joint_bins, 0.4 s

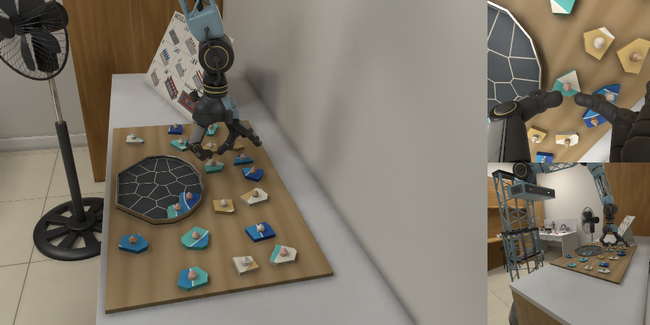R joints -30 75 -14 90 42 20 -33, 690 218 56, 1 -1 -100, 94 34 1, 17, tips 0 -21 158, 30 124 157, 0 19 160, -30 124 157. Torso joints 872. Base. Camera 441 -645 615, 30 78 -54, 94 -32 6

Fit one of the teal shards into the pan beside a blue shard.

130 135 130 123 128 125 128 13 128 132 128 128 128 128 128 124 128 128 128 128 128 128 128 128
